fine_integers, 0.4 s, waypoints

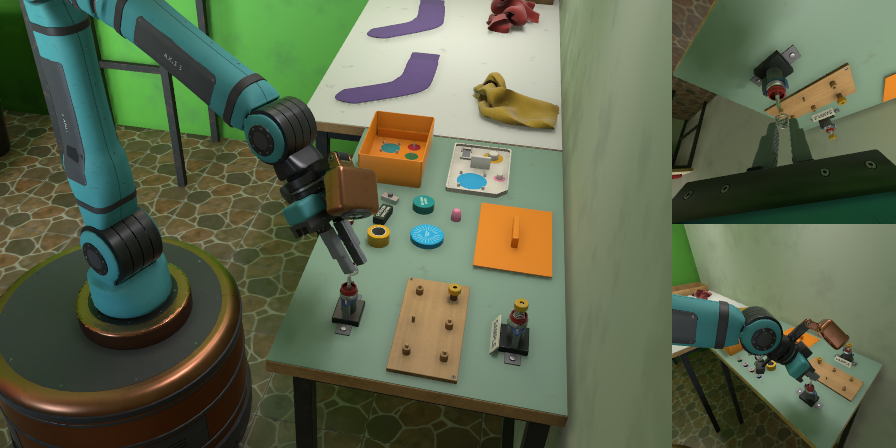R 612 -298 112, 54 -32 -77, 51 86 -1, 16. Camera 734 -1123 804, -14 79 -60, 98 18 0
61235,-29772,11219,6447,23868,-2372,1617

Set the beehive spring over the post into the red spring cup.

60806,-29647,10619,6456,23909,-2370,1322
